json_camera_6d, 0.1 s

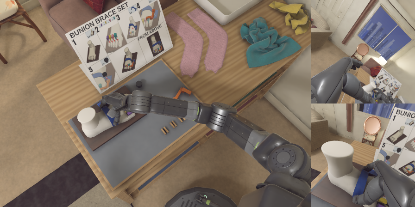R -187 45 1026, -32 61 72, -61 -72 33, 77, tips 15 3 125, 23 94 127, 7 96 125, -10 42 56, -22 42 51. L -306 296 570, 38 -73 56, 92 34 -17, 96, tips 15 12 123, 21 -106 124, 4 -106 125, -13 -107 122, -28 -104 102. Base. Camera 1019, 0 -41 -91
{"right": {"position": [-0.187, 0.045, 1.026], "rotation": [-0.723, 0.334, -0.605, -0.610, -0.719, 0.332], "gripper": 0.077, "thumb": [0.015, 0.003, 0.125], "index": [0.023, 0.094, 0.127], "middle": [0.007, 0.096, 0.125], "ring": [-0.010, 0.042, 0.056], "little": [-0.022, 0.042, 0.051]}, "left": {"position": [-0.306, 0.296, 0.570], "rotation": [0.069, -0.586, -0.807, 0.924, 0.344, -0.170], "gripper": 0.096, "thumb": [0.015, 0.012, 0.123], "index": [0.021, -0.106, 0.124], "middle": [0.004, -0.106, 0.125], "ring": [-0.013, -0.107, 0.122], "little": [-0.028, -0.104, 0.102]}, "base": [0.000, 0.000, 0.000]}

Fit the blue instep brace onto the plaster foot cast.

{"right": {"position": [-0.187, 0.048, 1.033], "rotation": [-0.723, 0.334, -0.605, -0.610, -0.720, 0.332], "gripper": 0.063, "thumb": [0.015, 0.008, 0.125], "index": [0.023, 0.093, 0.127], "middle": [0.007, 0.092, 0.125], "ring": [-0.010, 0.043, 0.056], "little": [-0.022, 0.042, 0.051]}, "left": {"position": [-0.306, 0.296, 0.570], "rotation": [0.070, -0.586, -0.807, 0.924, 0.344, -0.170], "gripper": 0.096, "thumb": [0.015, 0.012, 0.123], "index": [0.021, -0.106, 0.124], "middle": [0.004, -0.106, 0.125], "ring": [-0.013, -0.107, 0.122], "little": [-0.028, -0.104, 0.102]}, "base": [0.000, 0.000, 0.000]}
